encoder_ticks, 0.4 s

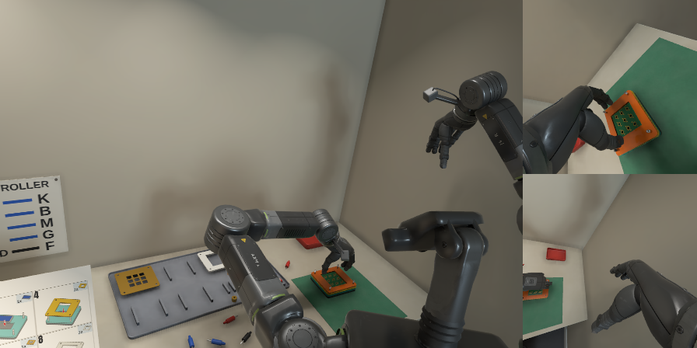R joints 148 8 -78 42 -94 106 -145, 544 -85 1294, 0 0 -100, 100 -1 0, 96, tips 15 -12 123, 21 106 124, 4 106 125, -13 107 122, -28 104 102. L joints 119 40 -109 101 88 -44 4, 576 106 866, 17 11 -98, -56 83 0, 65, tips 15 -7 125, 23 -87 125, 7 -87 125, -10 -41 61, -22 -41 56. Torso joints 163. Base. Camera -459 280 1599, 92 8 -39, 14 -99 10
3732,2140,1160,2528,982,3254,397,96,15,-12,123,21,106,124,4,106,125,-13,107,122,-28,104,102,3405,2505,808,3193,3049,1547,2094,65,15,-7,125,23,-87,125,7,-87,125,-10,-41,61,-22,-41,56,163,0,0,2048

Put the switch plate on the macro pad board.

3732,2140,1161,2529,983,3254,397,96,15,-12,123,21,106,124,4,106,125,-13,107,122,-28,104,102,3372,2508,872,3101,3255,1488,1955,64,15,-7,125,23,-87,125,7,-86,125,-10,-41,64,-22,-41,58,163,0,0,2048
